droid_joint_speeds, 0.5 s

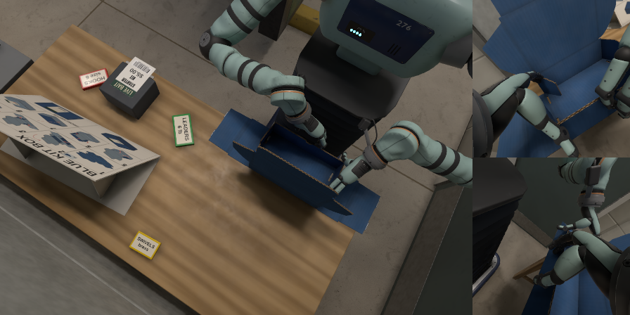R joints 40 34 -46 128 90 -94 23, 299 -10 918, -7 0 -100, 8 100 0, 58, tips 12 4 104, 18 75 106, 4 74 105. L joints 27 49 -47 140 43 -90 108, 363 96 912, 5 -38 -92, -100 2 -7, 81, tips 13 31 89, 18 -112 88, 5 -112 90. Torso joints 272. Base. Camera 699 -34 1732, -27 -13 -95, -54 84 4

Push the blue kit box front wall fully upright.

[-0.01, 0.02, 0.01, 0.01, 0.01, 0.01, -0.02, 0.32, 0.000, 0.008, 0.000, 0.000, -0.002, 0.000, 0.000, -0.006, 0.000, -0.03, -0.03, -0.01, 0.01, -0.10, -0.01, 0.02, 0.00, 0.000, 0.000, 0.000, 0.000, 0.007, 0.005, -0.002, -0.001, 0.001, 0.000, 0.000, 0.000, 0.000]
